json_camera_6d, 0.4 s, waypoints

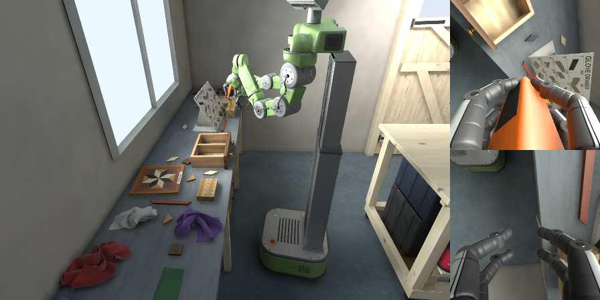R 148 -336 2075, 9 86 50, -97 -3 24, 36, tips 19 -26 147, 18 26 147, -18 26 147, -18 -26 146. L 37 -353 1684, -20 56 81, -71 -65 27, 15, tips 20 14 144, 18 -17 145, -18 -19 145, -18 18 145. Base. Camera 1729, -5 -86 -51
{"right": {"position": [0.148, -0.336, 2.075], "rotation": [-0.219, 0.506, -0.834, -0.971, -0.032, 0.236], "gripper": 0.036, "thumb": [0.019, -0.026, 0.147], "index": [0.018, 0.026, 0.147], "middle": [-0.018, 0.026, 0.147], "ring": [-0.018, -0.026, 0.146]}, "left": {"position": [0.037, -0.353, 1.684], "rotation": [-0.671, 0.520, -0.528, -0.713, -0.648, 0.268], "gripper": 0.015, "thumb": [0.020, 0.014, 0.144], "index": [0.018, -0.017, 0.145], "middle": [-0.018, -0.019, 0.145], "ring": [-0.018, 0.018, 0.145]}, "base": [0.000, 0.000, 0.000]}

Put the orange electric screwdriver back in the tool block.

{"right": {"position": [0.147, -0.336, 2.074], "rotation": [-0.219, 0.509, -0.833, -0.971, -0.031, 0.236], "gripper": 0.036, "thumb": [0.019, -0.026, 0.147], "index": [0.018, 0.026, 0.147], "middle": [-0.018, 0.027, 0.147], "ring": [-0.018, -0.026, 0.146]}, "left": {"position": [0.035, -0.353, 1.682], "rotation": [-0.664, 0.529, -0.528, -0.721, -0.640, 0.265], "gripper": 0.002, "thumb": [0.019, -0.015, 0.126], "index": [0.016, 0.028, 0.112], "middle": [-0.020, 0.028, 0.111], "ring": [-0.018, -0.028, 0.111]}, "base": [-0.017, -0.047, -0.016]}
